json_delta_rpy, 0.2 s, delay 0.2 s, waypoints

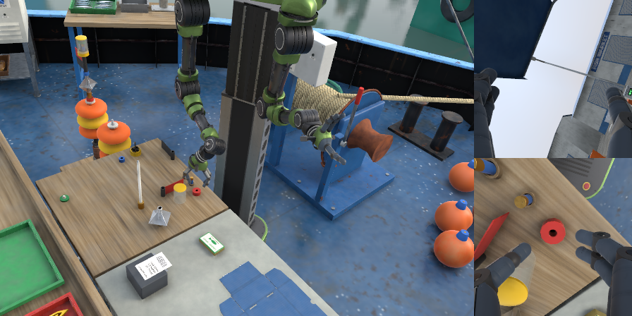R 287 -50 873, 0 0 -100, -35 94 0, 53, tips 0 -35 145, 12 35 146, -12 35 146. L 403 524 1431, 59 55 58, 43 40 -81, 126, tips 0 75 145, 12 -74 147, -12 -74 147. Base. Camera 1544 608 2178, -73 -28 -63, -42 90 10

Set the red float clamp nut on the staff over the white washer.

{"right": {"position": {"x": 0.8, "y": 0.4, "z": -4.4}, "grip": 0.43, "thumb": {"thumb_x": 0.0, "thumb_y": -0.3, "thumb_z": 0.0}, "index": {"index_x": 0.0, "index_y": 0.0, "index_z": 0.5}, "middle": {"middle_x": 0.0, "middle_y": -0.2, "middle_z": 0.1}}, "left": {"position": {"x": 0.1, "y": -0.3, "z": 0.1}, "rotation": {"roll": -0.4, "pitch": 0.4, "yaw": -0.3}}, "base": {"forward": 0.5, "left": 0.5, "turn_left": 0.0}}
